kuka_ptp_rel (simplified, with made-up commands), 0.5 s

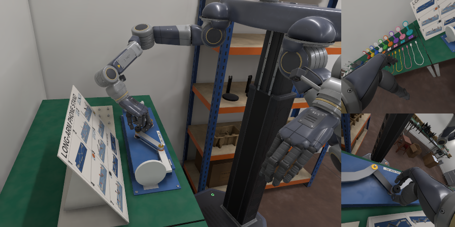R joints 33 82 -107 66 -56 85 64, 446 -154 95, 0 0 -100, -80 60 0, 34, tips 15 22 125, 24 71 126, 6 71 126, -10 40 64, -21 39 58. L joints 91 49 -41 123 65 -110 -1, 337 398 279, 0 0 -100, -100 0 0, 96, tips 15 12 123, 21 -106 124, 4 -106 125, -13 -107 122, -28 -104 102. Torso joints 619. Base. Camera 781 629 613, -47 -75 -47, -87 50 6

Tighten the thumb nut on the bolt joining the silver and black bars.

R: PTP_REL {A1 -15.21, A2 2.65, A3 -4.57, A4 -3.95, A5 -12.62, A6 15.10, A7 -37.63}
R: GRIP(22.7)
R: SET_thumb({thumb_x 0.0, thumb_y 5.9, thumb_z 0.0})
R: SET_index({index_x -0.4, index_y -6.2, index_z 0.0})
R: SET_middle({middle_x 1.0, middle_y -5.8, middle_z 0.0})
R: SET_ring({ring_x 0.3, ring_y 0.0, ring_z 2.8})
L: PTP_REL {A1 0.02, A2 0.00, A3 0.03, A4 0.05, A5 0.04, A6 -0.03, A7 0.02}
